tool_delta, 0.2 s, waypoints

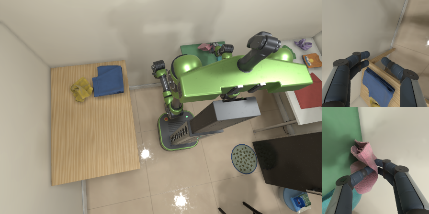R 570 1248 961, -21 49 84, -12 -87 48, 1, tips 0 -11 142, 12 6 146, -12 7 147. L 59 1304 716, -18 79 59, 22 61 -76, 26, tips 0 22 145, 12 -21 147, -12 -21 146. Base. Camera 1524, 8 95 29, 100 -9 0

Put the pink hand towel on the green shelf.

R503480488500500500499t500524486i500478487m500474485 L500500500500500500501t500500500i500500500m500500500 B500500500
